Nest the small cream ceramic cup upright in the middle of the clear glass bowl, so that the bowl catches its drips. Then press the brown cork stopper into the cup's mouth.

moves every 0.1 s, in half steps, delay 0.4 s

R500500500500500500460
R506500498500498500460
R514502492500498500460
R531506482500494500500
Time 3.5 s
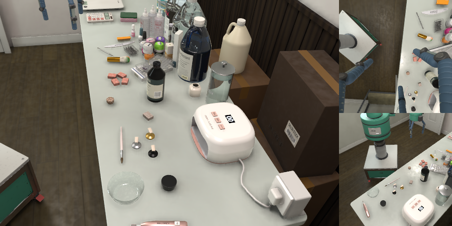C541 R420627507500600500546500589128e330468479

R550510470500490500500
R570514459500486500460
R584516453500484500466
R591518448499484498500
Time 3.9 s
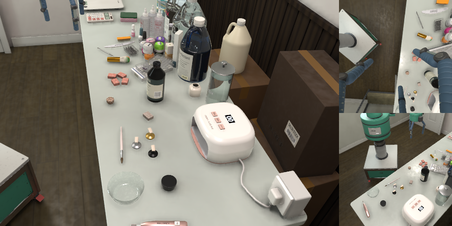C541 R422628506500600500545500590123e331468479

R594520444499482498500
R592516445499482498500
R593518447499482498500
R593518447499482498500
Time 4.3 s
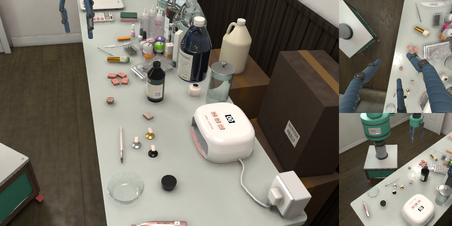C541 R438631497499600500535500594087e342473477

R593518447499482498500
R593518449499482498500
R592518450498482496500
R596518454498482496500
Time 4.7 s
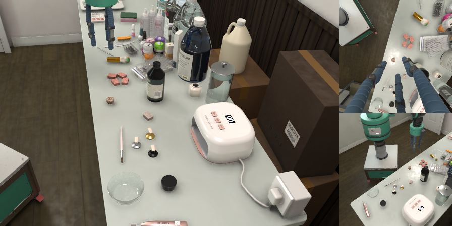C541 R457635486499600501522500598055e356481473

R598520460499482498500
R602522469499482498500
R603522475499482498500
R604520484498482496500
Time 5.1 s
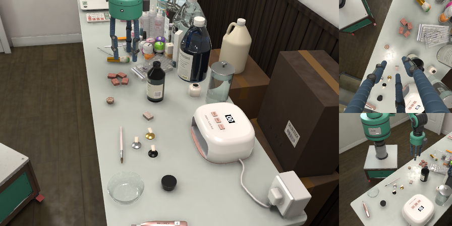C541 R477639474499600500509500600055e370492468

R605524492500482496500
R596522500501484497500
R587520504499486498500
R566514507499488498500
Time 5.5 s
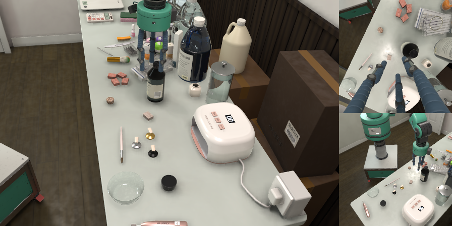C541 R499643468499600500495500600055e385507465

R542508506
R521502504500496496500
R508500503
hold
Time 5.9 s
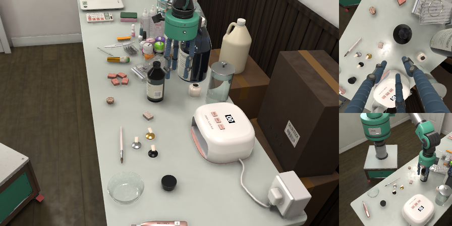C541 R518648467499600500484500599055e399527465

hold
R499500503500500500494
R502500510500494500500
R506504519500486500500
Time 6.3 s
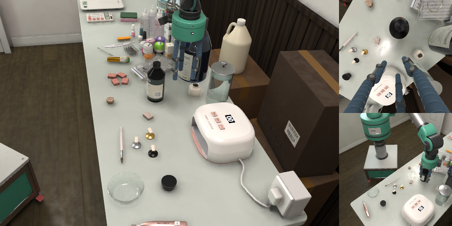C541 R522649468500600500481500598055e402533465

R509508531500478500500
R510510539500472500500
R512510543500470500500
R512508543500470500500
R512510543500470500500
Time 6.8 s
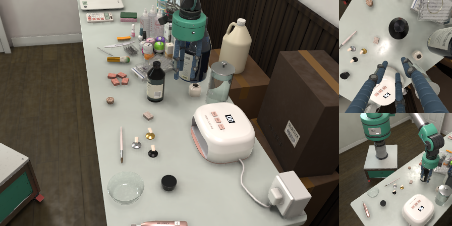C541 R523649470500600500476500597049e402533466

R512510543500470500500
R515512539502470499500
R518514538502468499500
R523518534500468500500
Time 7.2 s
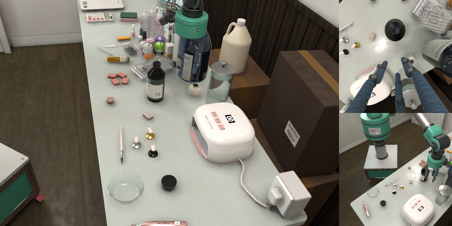C541 R525651479500600500456500590049e404538471

R526520530500470500500
R526526526500470500500
R527528521501472497500
R524540516501482497500
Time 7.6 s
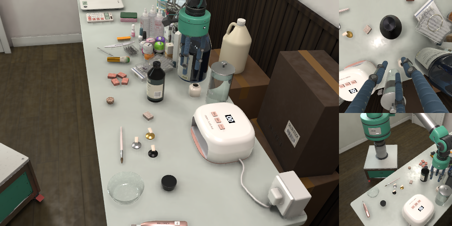C541 R529654487500600500437500578049e406545475

R521546508500492500500
R515540504
R508530503
hold
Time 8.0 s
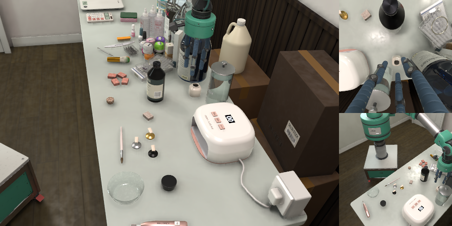C541 R534659493500600500421500562049e410559478

R503502501
hold
hold
R502512499
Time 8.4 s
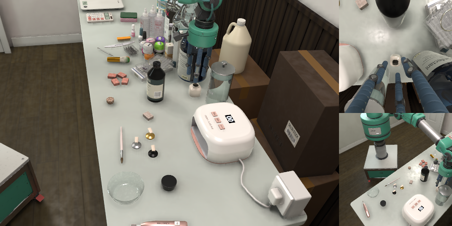C541 R537667494499600500419500559049e413573479

R504524498
R504538500
R504538500501500497500
R503532501
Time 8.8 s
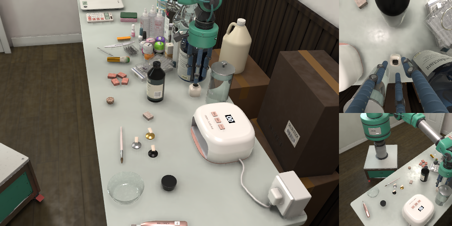C541 R538668494500600500419500559049e413574479

R500522500
R500512500
hold
hold
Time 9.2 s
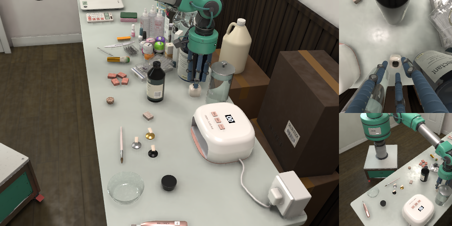C541 R538675494500600500419500559049e413580479

R500500500500500500462
R500500500
hold
hold
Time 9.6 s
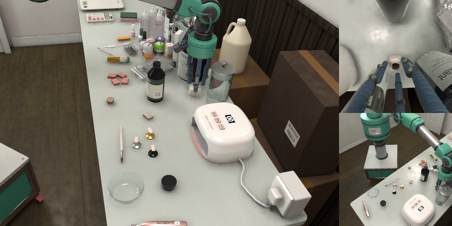C541 R539678494501600500419500559049e413582479

hold
hold
hold
hold
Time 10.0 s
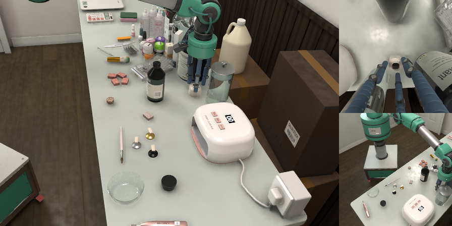C541 R539678494501600500419500559049e413582479

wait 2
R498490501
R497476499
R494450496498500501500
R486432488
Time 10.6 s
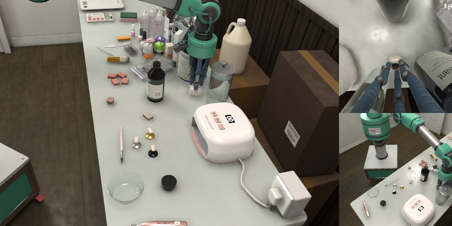C541 R539677494501600500419500559028e413582479

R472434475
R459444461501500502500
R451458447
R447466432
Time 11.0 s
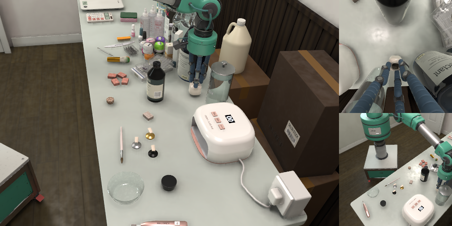C541 R538673494501600500419500559028e413576479

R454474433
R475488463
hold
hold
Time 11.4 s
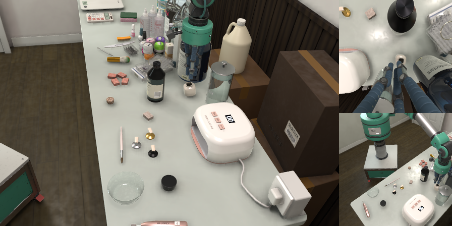C541 R530661486500600500419500559010e408551475

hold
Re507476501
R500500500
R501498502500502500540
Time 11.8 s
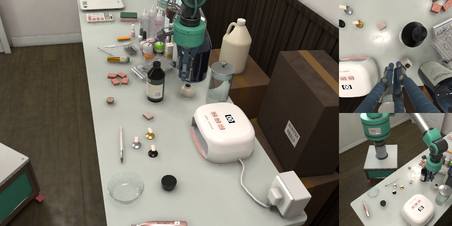C541 R524659478500600500419500559011e405541470

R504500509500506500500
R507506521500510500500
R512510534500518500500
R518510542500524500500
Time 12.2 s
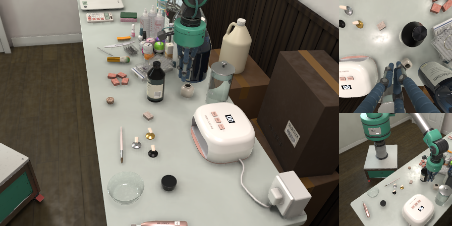C541 R524658478500600500419500559011e405541470

R519516549500528500500
R518526547499526498500
R514538538499516498500
R510540524502508499500
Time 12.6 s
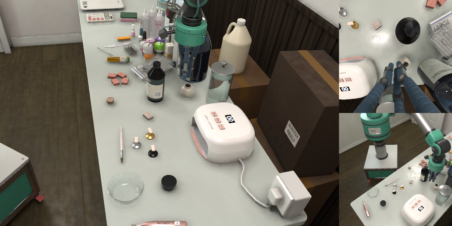C541 R526659482500600500424500565018e406544472

R506534515
R503520507
R502508504
hold
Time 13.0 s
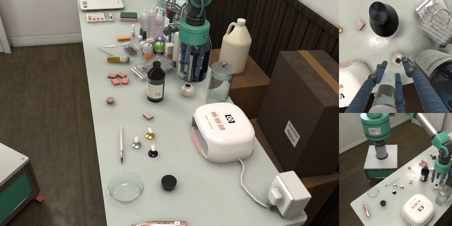C541 R530665491500600499436500577051e409554477

hold
hold
hold
R499508498
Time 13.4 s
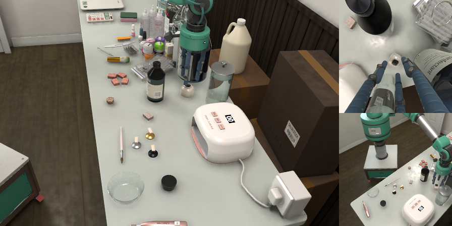C541 R531670493500600500437500578051e410559478

R499518498
R499526498
R500528500499500498500
R500524500
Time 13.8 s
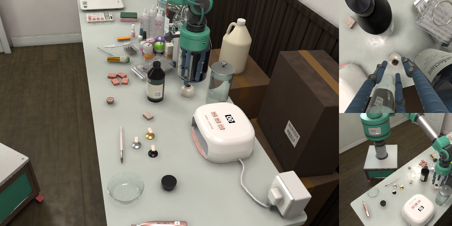C541 R531670493500600500437500578051e410559478

R500520500
R499510498
hold
hold
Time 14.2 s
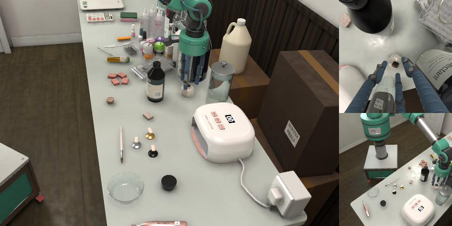C541 R531676493500600500437500578051e410561478

R500500500500500500460
hold
hold
hold
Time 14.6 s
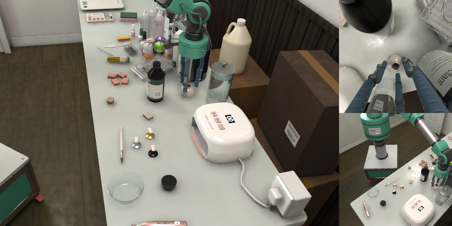C541 R531677493501600500437500578051e410563478

hold
R498500501
hold
hold
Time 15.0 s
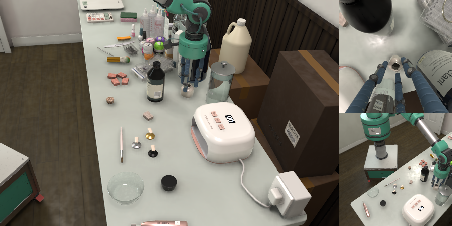C541 R531678493500600500437500578039e410563478

hold
R500488500
R499474498
R499446492
R496428480501500502500
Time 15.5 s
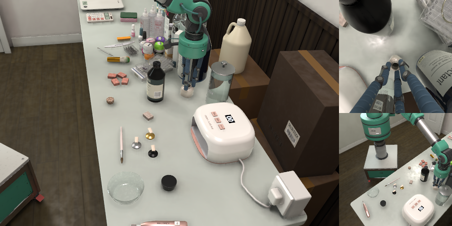C541 R531677493500600500437500578028e410563478

R487424454
R476440428
R469456407
R464470400
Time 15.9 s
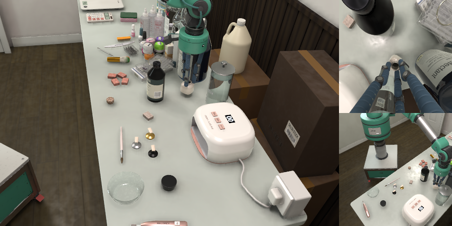C541 R530670492501600500437501578028e409558478

R459486396
R457494394
R459496394
R459498394
